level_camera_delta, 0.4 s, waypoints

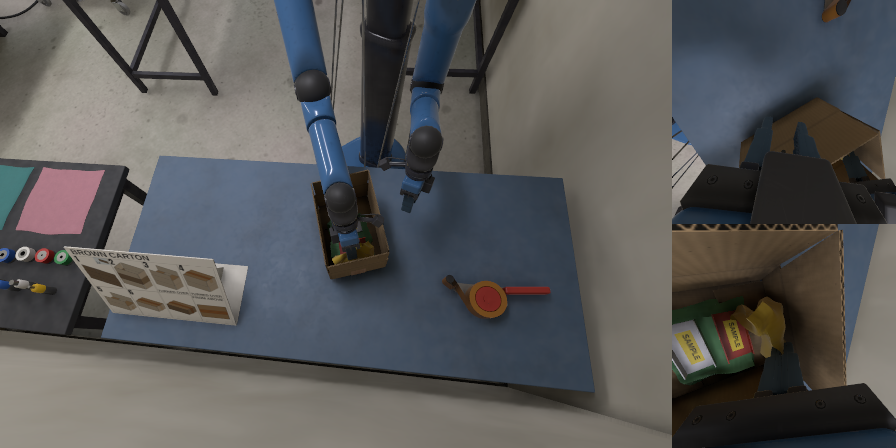R -10 932 247, 11 91 -39, 18 -41 -90, 3. L 159 881 383, -5 96 -28, -44 -27 -86, 31. Base. Camera 1067, -6 94 34, 100 6 0

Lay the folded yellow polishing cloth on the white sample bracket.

R500507500500500500497 L500500500 B500499500
